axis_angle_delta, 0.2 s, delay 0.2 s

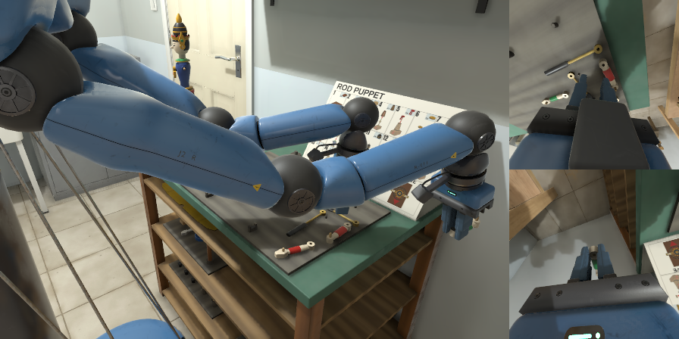R 763 -266 96, 24 3 -97, -14 99 0, 16. L 618 -74 70, -8 2 -100, -30 -96 0, 28. Base. Camera 186 -659 520, 31 84 -45, 94 -34 0

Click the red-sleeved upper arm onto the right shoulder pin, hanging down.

right gripper: 0.0
left position: 0.2 -0.2 0.1; rotation: 0.00 -0.03 -1.00 17.5
base: 0.0 0.0 0.0
